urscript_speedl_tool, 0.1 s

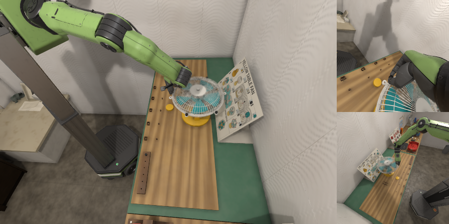R -35 645 633, -4 100 8, -34 -9 93, 1, tips 15 36 124, 16 58 125, 6 45 63, -10 43 56. Base. Camera 887, -5 79 61, 100 7 0

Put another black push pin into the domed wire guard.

speedl(in_tool([-0.003, -0.004, 0.020, 0.00, -0.02, 0.20]), a=5)
rq_move(255)
set_thumb([0.000, 0.000, 0.000])
set_index([0.000, 0.000, 0.000])
set_middle([0.000, 0.000, 0.000])
set_ring([0.000, 0.000, 0.000])
set_base([0.000, 0.000, 0.00])
